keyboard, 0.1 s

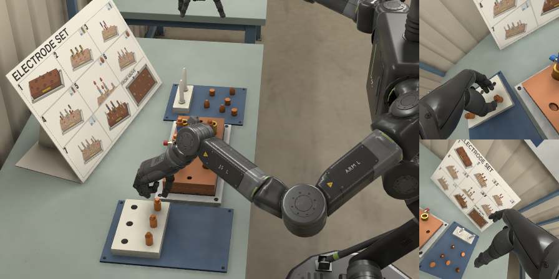R -20 871 1696, 0 100 0, -99 0 10, 96, tips 15 -12 123, 24 105 124, 6 106 125, -10 40 66, -22 39 59. L -134 1110 1184, 0 100 0, 99 0 -11, 26, tips 15 -26 124, 24 -67 126, 7 -68 125, -10 -40 66, -22 -39 60. Base. Camera 1192, 0 62 78, 100 0 0

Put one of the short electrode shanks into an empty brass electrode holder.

L> f8
